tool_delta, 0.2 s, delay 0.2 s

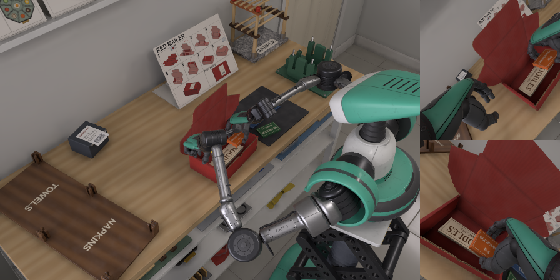R 110 1210 1203, 1 100 0, -80 1 60, 45, tips 15 15 124, 24 76 125, 6 74 126, -10 43 56, -22 42 51. L -31 1129 1021, 0 100 1, 54 1 -84, 28, tips 15 -25 124, 24 -69 125, 7 -68 125, -10 -40 66, -21 -39 60. Base. Camera 1330, 0 71 70, 100 0 0

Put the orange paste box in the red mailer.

R575506506499501500485t500520496i499493498m500488497r500500500l500500500 L500500500500500500501t500500500i500500500m500500500r500500500l501500500 B500500500
